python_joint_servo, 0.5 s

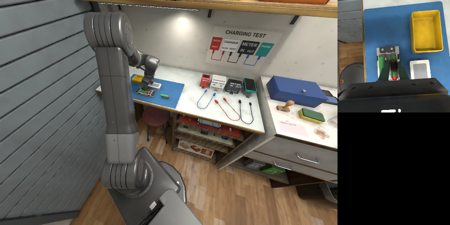R joints 45 45 72 26 58 -85, 492 -394 44, 34 18 -92, 47 -88 0, 23. Torso joints 428. Base. Camera -115 -55 602, 44 -43 -79, -70 -72 0
arm.servo_j([0.781, 0.793, 1.251, 0.451, 1.019, -1.491])
arm.gripper.move(0.023)
torso.move(0.428)
base.move(0.000, 0.000, 0.000)

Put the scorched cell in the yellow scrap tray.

arm.servo_j([0.780, 0.794, 1.251, 0.452, 1.018, -1.491])
arm.gripper.move(0.000)
